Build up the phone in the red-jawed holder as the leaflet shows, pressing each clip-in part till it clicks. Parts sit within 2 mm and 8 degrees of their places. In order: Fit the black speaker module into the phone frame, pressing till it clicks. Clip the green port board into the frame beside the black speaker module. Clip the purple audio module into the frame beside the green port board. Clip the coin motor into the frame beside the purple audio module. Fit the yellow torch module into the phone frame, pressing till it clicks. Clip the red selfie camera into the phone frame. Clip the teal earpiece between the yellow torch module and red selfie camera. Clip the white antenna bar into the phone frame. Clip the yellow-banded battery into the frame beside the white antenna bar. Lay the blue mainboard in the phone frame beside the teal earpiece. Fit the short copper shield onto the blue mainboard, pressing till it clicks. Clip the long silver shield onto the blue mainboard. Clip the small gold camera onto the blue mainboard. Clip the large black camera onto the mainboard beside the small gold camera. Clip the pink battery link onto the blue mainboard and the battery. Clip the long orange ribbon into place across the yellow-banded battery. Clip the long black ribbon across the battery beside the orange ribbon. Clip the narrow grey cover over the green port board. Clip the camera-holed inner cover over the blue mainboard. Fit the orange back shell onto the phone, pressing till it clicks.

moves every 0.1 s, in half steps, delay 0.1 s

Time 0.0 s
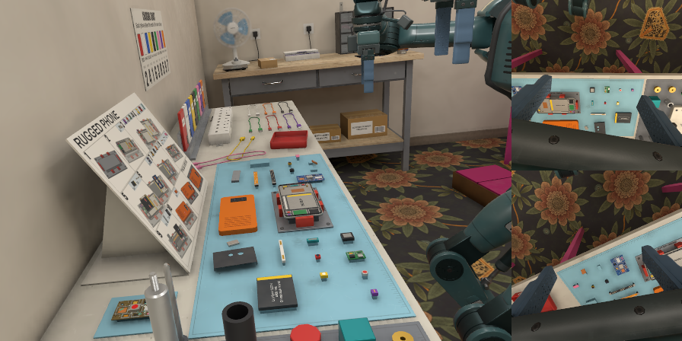C521 R563548496500600501479501402110e592523558 L573523412501600499480500402110e619475353

hold
B504501503
B515504511
B529509521
B541514529
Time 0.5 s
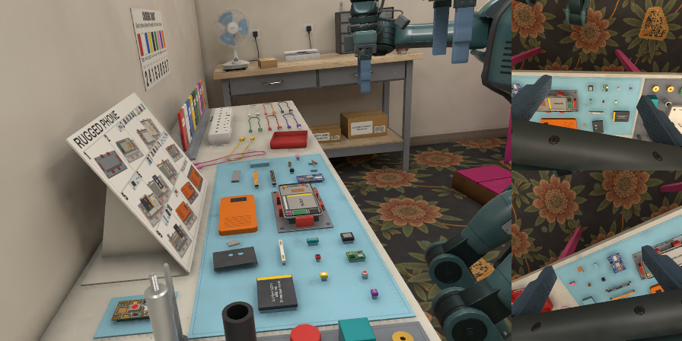C521 R556547493500600500482500402110e583523556 L569523409500600499483499401110e617475352

B550517536
B555518540
B556518540
B552517537
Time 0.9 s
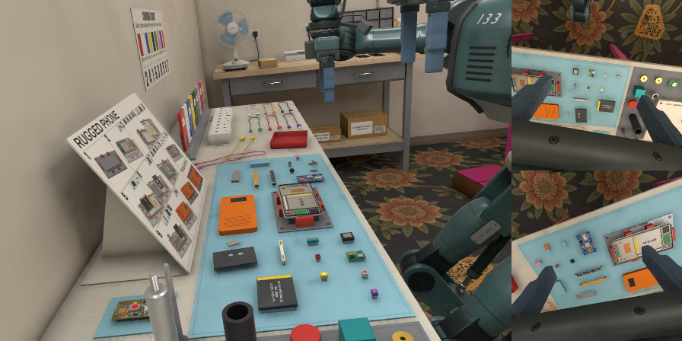C521 R532548479500600501492501400110e558523546 L554523396501600500493500400110e609475346

B544514532
B534511525
B520507515
hold
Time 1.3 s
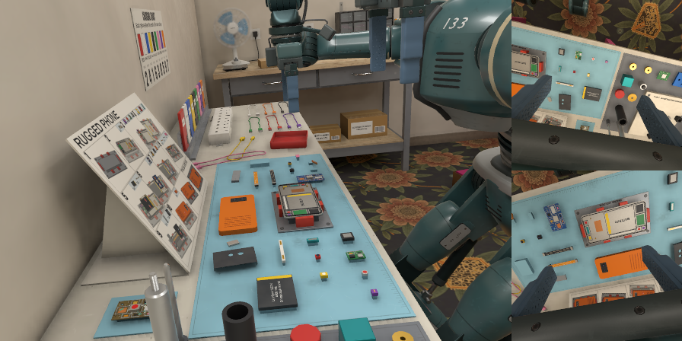C521 R513548465501600501501501400110e529523533 L541524384501600500502500400110e600475338

hold
hold
hold
hold
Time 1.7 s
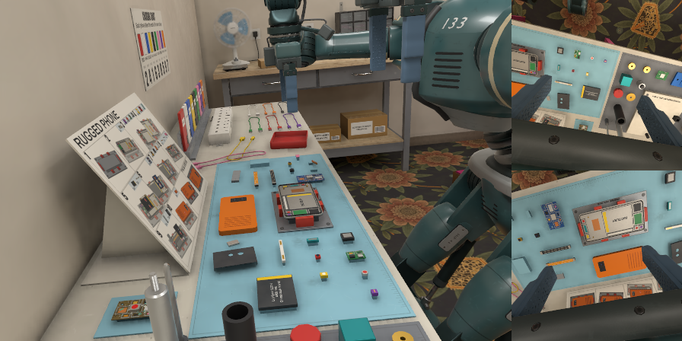C521 R513548464500600501502501400110e527523531 L541523384501600500502500400110e600475338

hold
R501504509 L499508504
R500508519e508492528 L497522509
R500518544e519476559 L492546523
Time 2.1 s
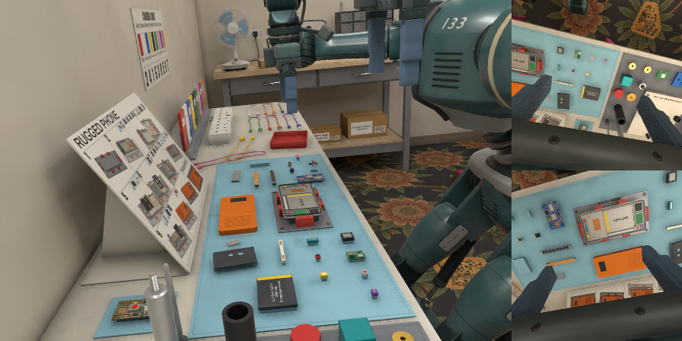C521 R513549466500600501502501400110e528522534 L541526385501600500502500400110e599475338

R502528570e531470584 L491570535500500500460
R504536590e545468599 L488590542500500500460
R503542598e555474600 L487600546500500500460
R503542600e560496593 L486602548500500500460
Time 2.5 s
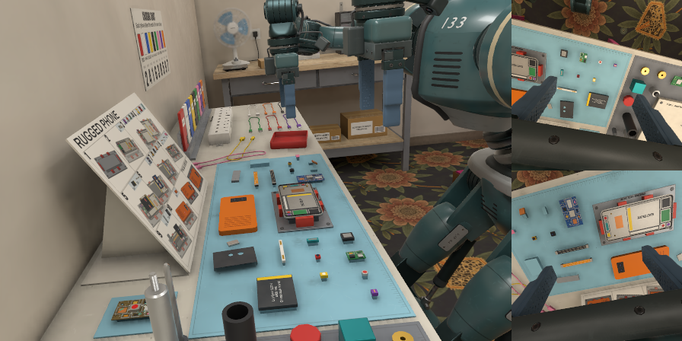C521 R513556484500600501502501400110e537516554 L539544394501600499502499400089e589473341

R502542602 L486602550501500503460e421504529
R504542602 L484604549501500503460e405532515
R504542602 L484604547502500501465e396558508
R502544602 L486604548e398568515
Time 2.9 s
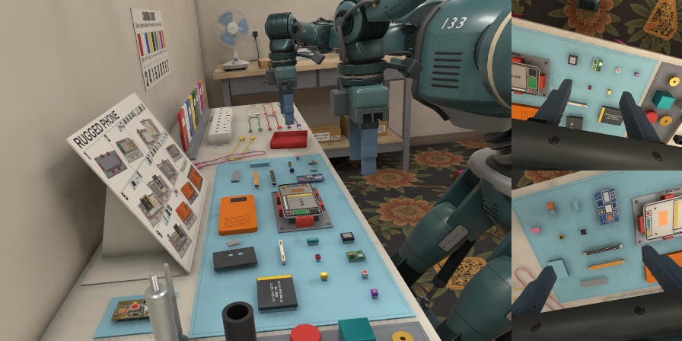C521 R514565507501600500502500400110e551520571 L536566404501600499502499400053e569478346

R502542597 L486602550e406554536
R503532581 L484604547e412554545
R503522556 L486602542e421562541
R499510527 L492584525e444554530
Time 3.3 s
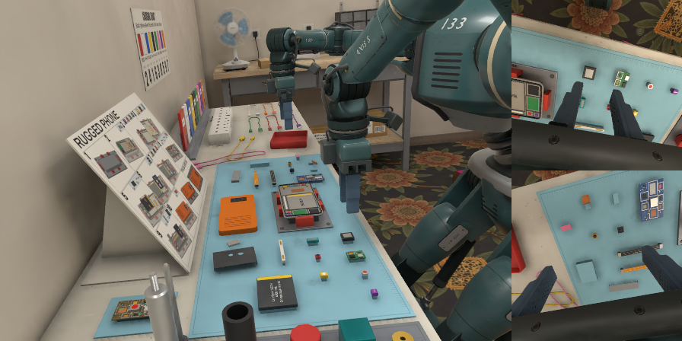C521 R515573524501600500502500400110e564523580 L533589414502600499502499400036e550491355

R499504508 L495560509e467538517
L497532501e485522506
hold
hold
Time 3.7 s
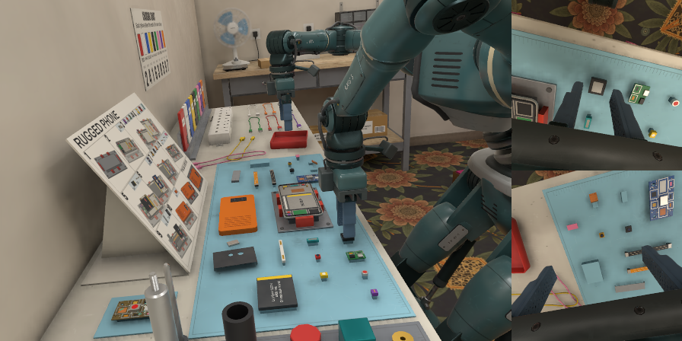C521 R515573525501600500502500400110e565523581 L533597415501600500502500400036e545496357

R500498500
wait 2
L500510500
L503520499
L503520499e494516500
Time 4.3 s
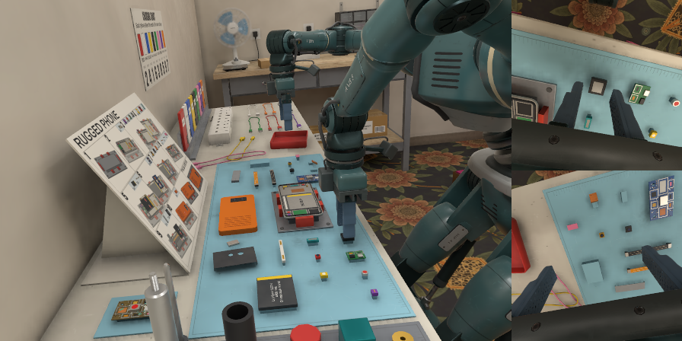C521 R515573525501600500502500400110e565523581 L533598415501600500502500400036e545497357

L500512500e496514499
L500504500e498508499
hold
hold
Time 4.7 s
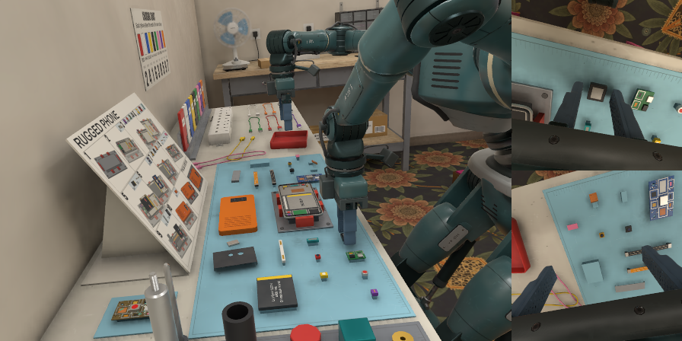C521 R515573525501600500502500400110e565523581 L533600415501600500502500400036e544499357

L500500500500502500483
hold
hold
hold
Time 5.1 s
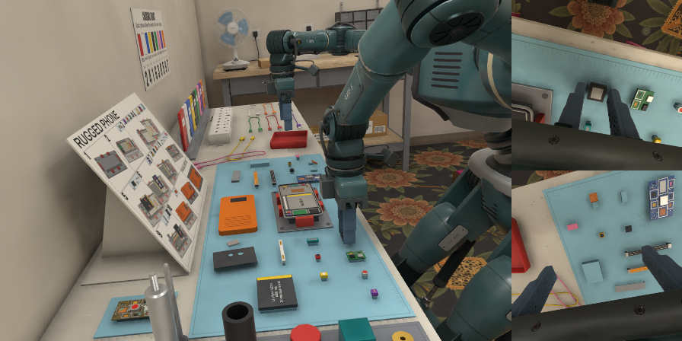C521 R515573525501600500502500400110e565523581 L533600415501600500501500400021e544499357

hold
hold
L500494500
L500484500
L499462504
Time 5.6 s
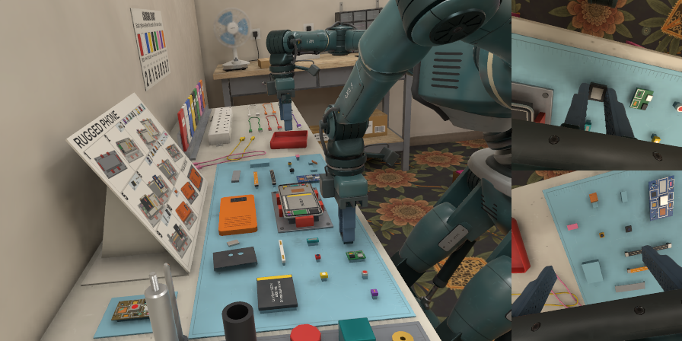C521 R515573525501600500502500400110e565523581 L533599415501600500501500400021e545498357

L493448515
L477456539e491508508
L476478541e480532508
L487496519501498498500e488524504
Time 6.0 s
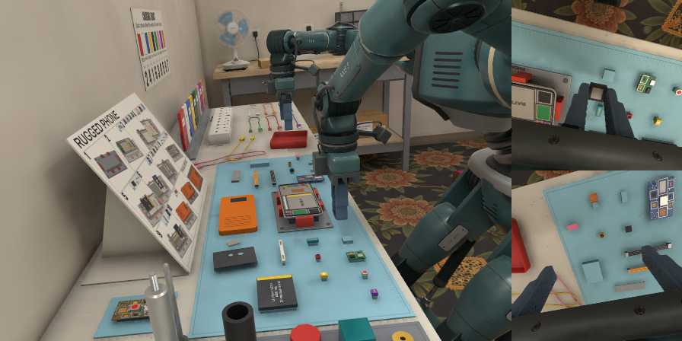C521 R515573525501600500502500400110e565523581 L530590421501600500501500400021e545496357

hold
L500500500500500500500
hold
L503500499
L510492489
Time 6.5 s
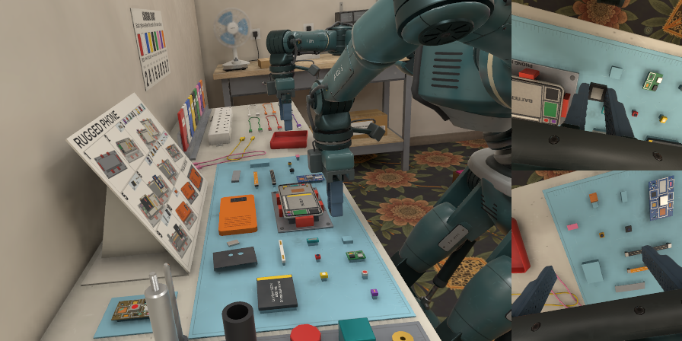C521 R515573525501600500502500400110e565523581 L529590422501600500502500400021e544499358

L516480476
L528466461
L538458449
L540454442499500502500e573474440
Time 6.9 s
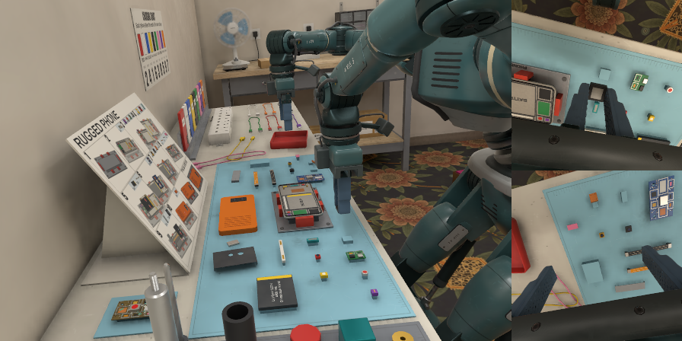C521 R515573525501600500502500400110e565523581 L533586417501600500502500400021e549497352

L540454444e577474445
L535460452e568486453
L526472465
L514486482
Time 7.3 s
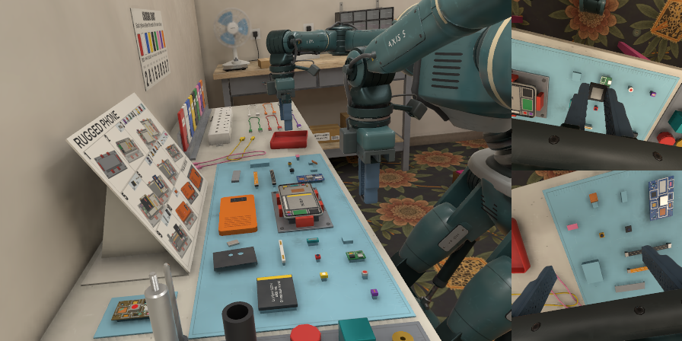C521 R515573525501600500502500400110e565523581 L541576405500600500502500400021e565492340

L504496495
L500500500500500500500
hold
hold
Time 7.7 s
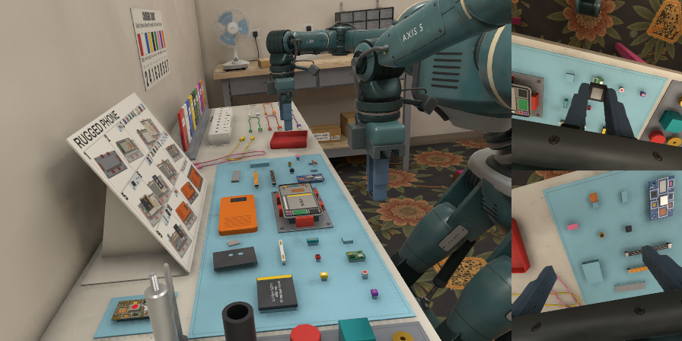C521 R515573525501600500502500400110e565523581 L543575403500600500502500400021e568493337

hold
hold
Le500490506
Le502482507
hold
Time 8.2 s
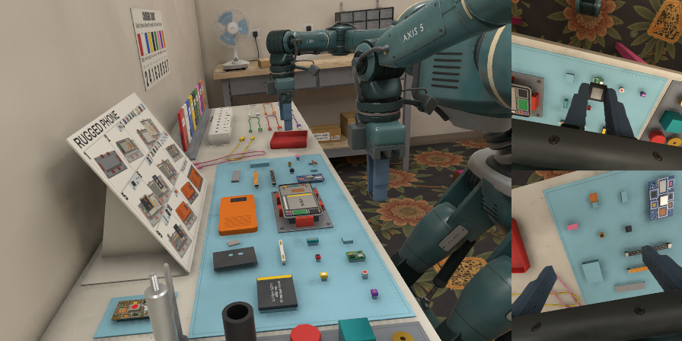C521 R515573525501600500502500400110e565523581 L543575403500600500502500400021e569491338

hold
hold
L499500497
L497498495
L497498491500496500500
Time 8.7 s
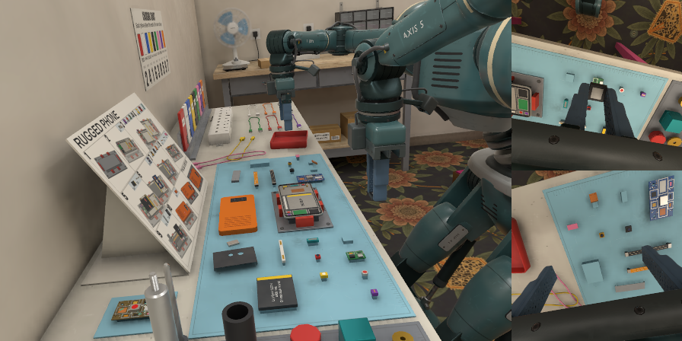C521 R515573525501600500502500400110e565523581 L543575403500600500502500400021e569491338

L495496484500494500500e518498491
L496494475500494500500e525496489
L495492471500492500500e531498483
L494492466500490500500e533502483
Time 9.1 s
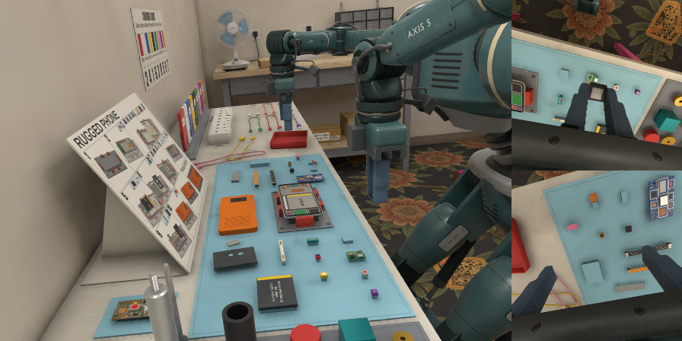C521 R515573525501600500502500400110e565523581 L542574399500600500505500400021e572491336

L495490463500488500500e538504481
L497490459498486499500e538504481
L497490457498486499500e540504482
L498490455500486500500e544506483
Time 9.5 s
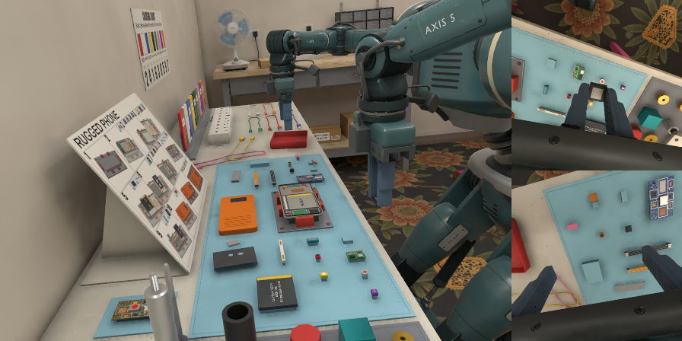C521 R515573525501600500502500400110e565523581 L541572391500600500514500401021e580492332

L500490454500484500500e546508482
L505490453498484499500e545512483
L506492456498484499500e545514483
L507494458500484500500e542516487
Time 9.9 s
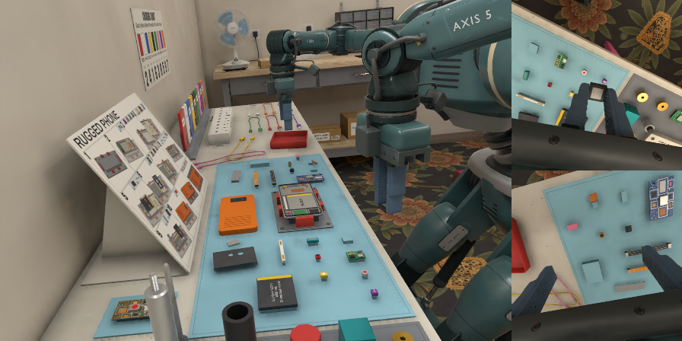C521 R515573525501600500502500400110e565524581 L541569380500600500527500404021e593495327

L511498459500484500500e542516488
L514502463498486499500e537522489
L514506469498486499500e532540485
L514512477498488499500e523570480
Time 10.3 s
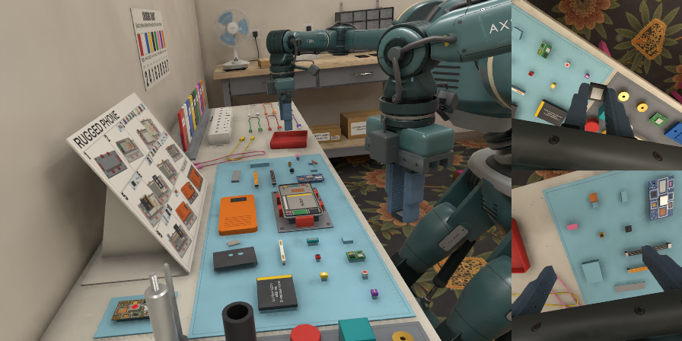C521 R515573525501600500502500400110e565523581 L544569372500600500538500407021e602501324

L509512490e509594480
L505510497e499604483
L502506501
L501506503
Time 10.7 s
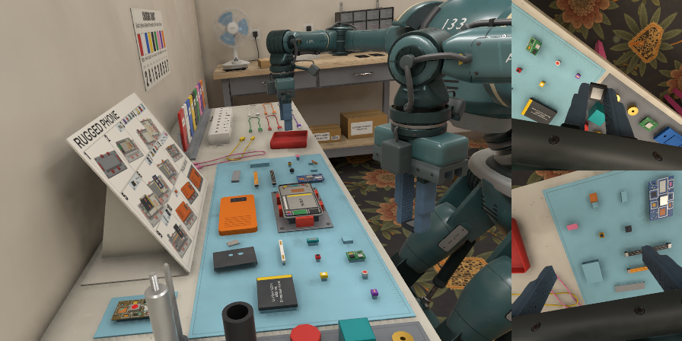C521 R515573525501600500502500400110e565524581 L545571370500600500541500409021e602518321

L503506505e492562499
L501508509500502500500
L498510514500506500500e481544500
L499512516500508500500e485504501
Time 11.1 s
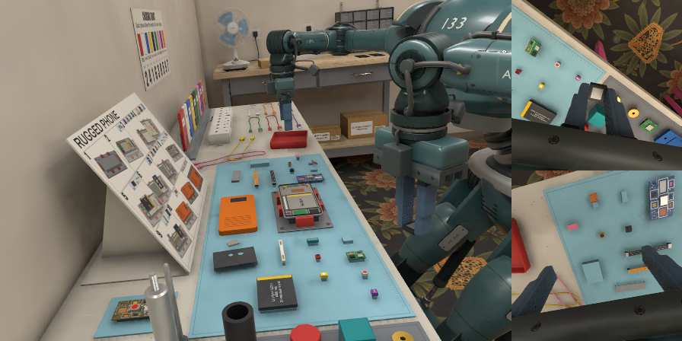C521 R515573525501600500502500400110e565523581 L546573371500600500541500409021e601527321

L498510520500508500500e480510502
L495510522500510500500e473518504
L492506523500512500500e474512502
L494504525500514500500e471514505
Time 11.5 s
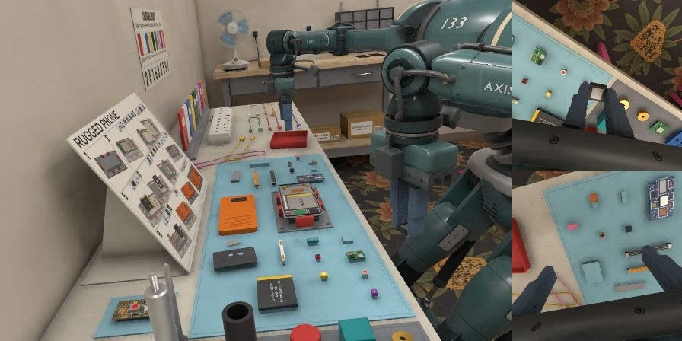C521 R515573525501600500502500400110e565523581 L545575375500600500534500406021e595530322

L493504527500514500500e472510503
L492504525500516500500e471504505
L491500522500516500500e471498505
L492500523500516500500e470496507
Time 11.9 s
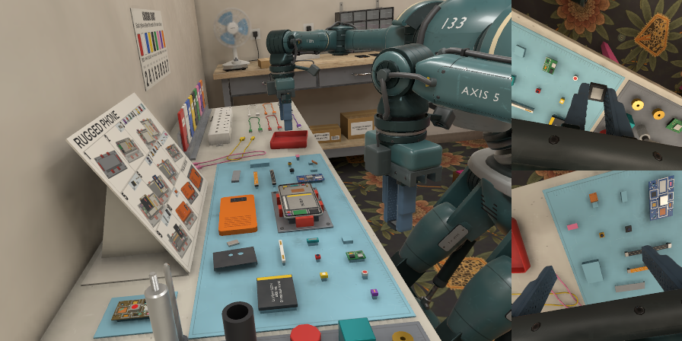C521 R515573525501600500502500400110e565523581 L543576381500600500523500403021e588531323

L493498521500514500500e475496505
L494498517502514501500e481494506
L493498515502514501500e484492505
L494498513500512500500e481492506
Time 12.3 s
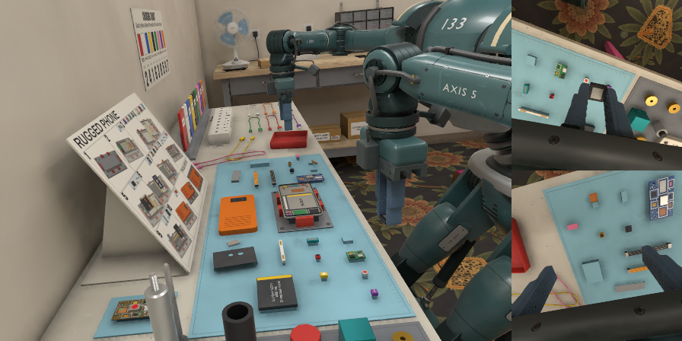C521 R515573525501600500502500400110e565523581 L542576385500600500513500401021e585530324

L494496511500510500500e487490502
L496496507500508500500e488490504
L496496505500506500500e494492500
L497498503500506500500e496494501
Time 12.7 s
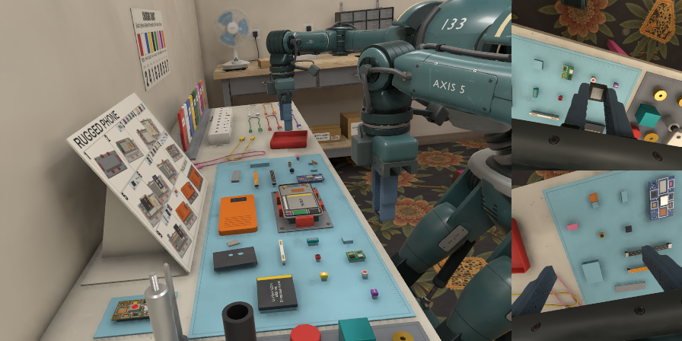C521 R515573525501600500502500400110e565524581 L541575387500600500505500400021e581528325

hold
L499500502
hold
hold
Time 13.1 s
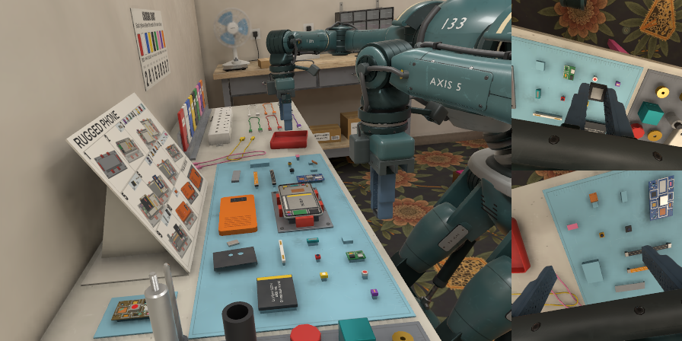C521 R515573525501600500502500400110e565523581 L540575388500600500502500400021e581528325

L497502509
L491506522
L480516548
L472524573
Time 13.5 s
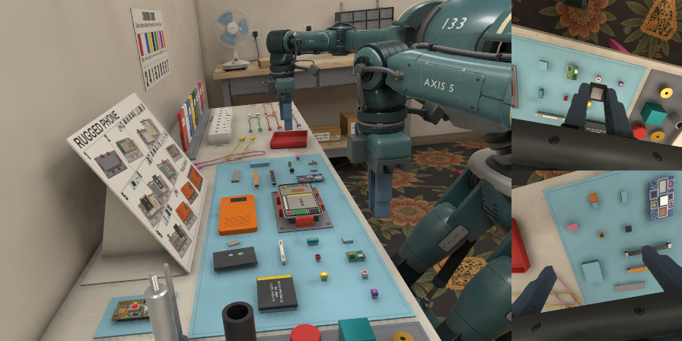C521 R515573525501600500502500400110e565523581 L539576391500600500503500400021e574529328

L464528591501502498500
L460530601
L459532606e402522586
L459532606
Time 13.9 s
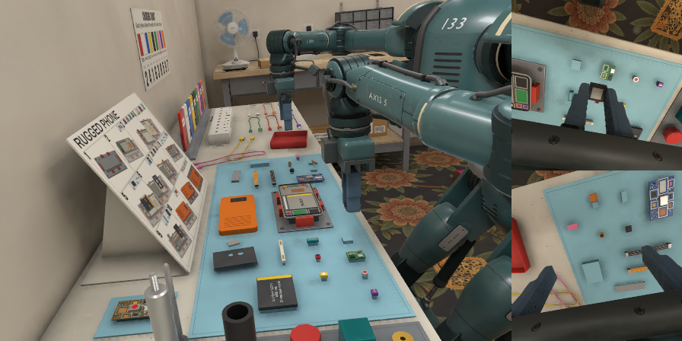C521 R515573525501600500502500400110e565524581 L531582411501600500502500400021e552536343

L459532604
L463534599
L472534573
L481534544
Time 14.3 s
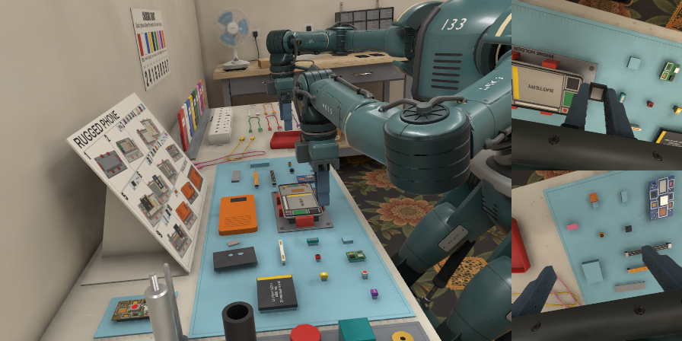C521 R515573525501600500502500400110e565524581 L523588431501600500502500400021e541539358

L491522520
hold
L501500498500500500500
hold
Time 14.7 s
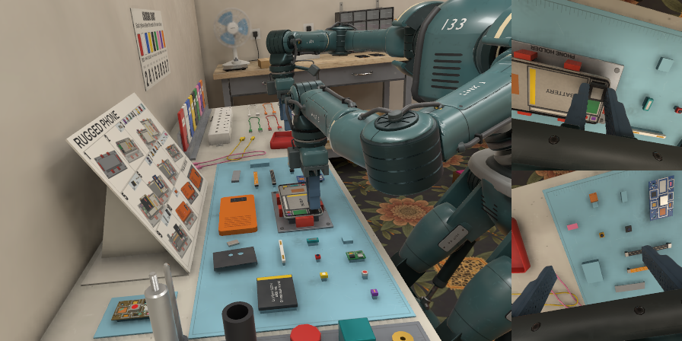C521 R515573525501600500502500400110e565524581 L521593437501600500502500400021e538542364

L498500499
L498504499
L498508499
L498510499
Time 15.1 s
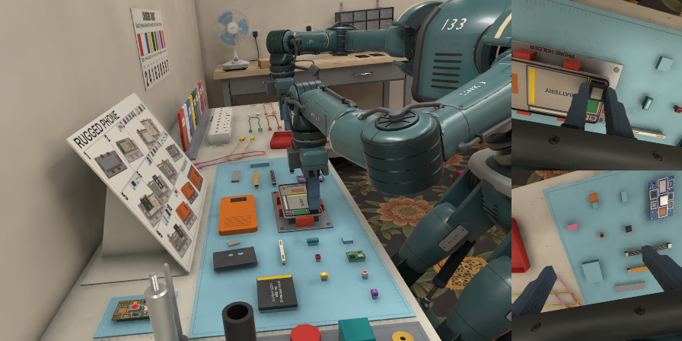C521 R515573525501600500502500400110e565524581 L521594437501600500501500400021e538542364

L498508499
L500506500
L500504500500500500504
hold
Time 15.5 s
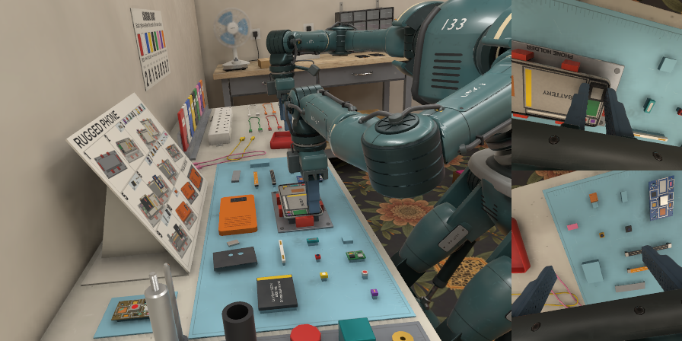C521 R515573525501600500502500400110e565524581 L521595437501600500501500400021e538543364

hold
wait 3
L502500501
hold
hold
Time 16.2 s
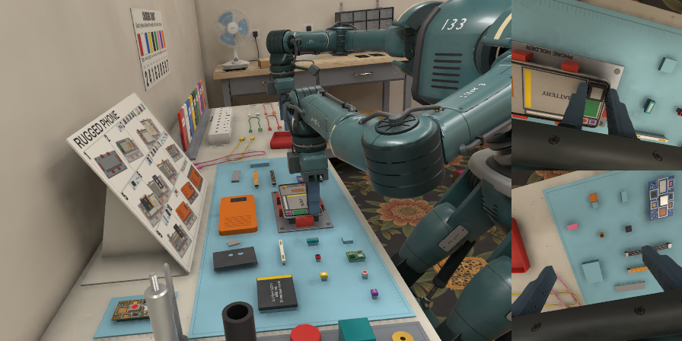C521 R515573525501600500502500400110e565524581 L521595437501600500502500400025e538543364

hold
L500492500
L500488500500500500487
L500490500
hold
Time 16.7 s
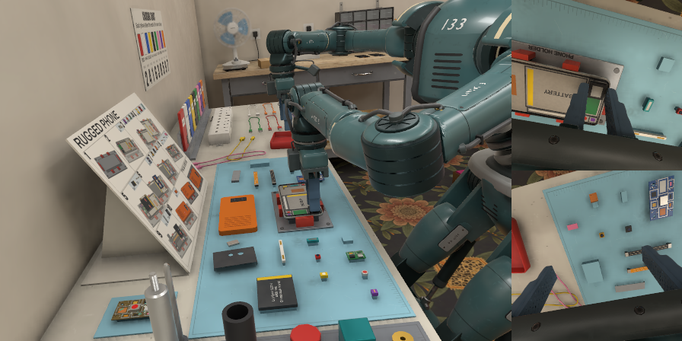C521 R515573525501600500502500400110e565524581 L521594437501600500501500400013e538542364

hold
hold
L500504500
L500506500
L500508500
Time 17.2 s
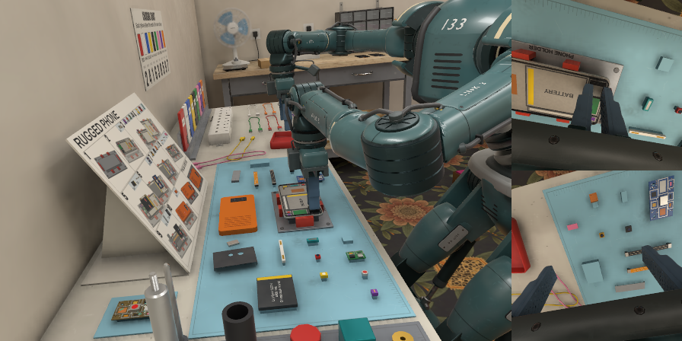C521 R515573525501600500502500400110e565524581 L521594437501600500502500400012e538543364

L499506502
L500506500
hold
hold
L502500501
